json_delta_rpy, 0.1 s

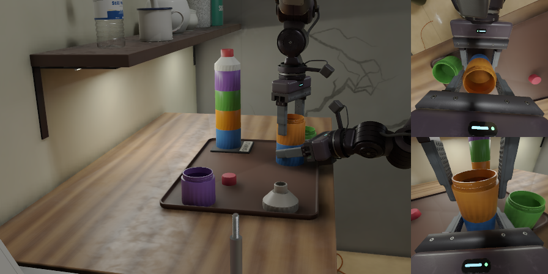R 497 59 36, 96 4 -27, 5 -100 0, 68. L 493 59 96, 1 0 -100, 0 100 0, 68. Base. Camera -54 1026 393, 62 -73 -28, -77 -64 -3

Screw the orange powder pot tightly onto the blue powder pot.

{"right": {"grip": 0.54}, "left": {"position": {"x": 0.1, "y": 0.0, "z": 0.5}, "rotation": {"roll": 0.0, "pitch": 0.0, "yaw": -0.1}, "grip": 0.81}}
